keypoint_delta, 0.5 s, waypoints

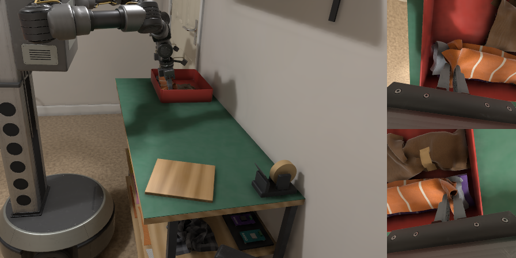R -70 551 1551, 16 98 15, 26 10 -96, 9. L -126 550 1786, 7 99 -9, 24 -10 -97, 9. Base. Camera 608, 4 44 90, 100 -8 0

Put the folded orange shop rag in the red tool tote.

R497519499501501496499500504 L497519499499501505501500496 B500500500
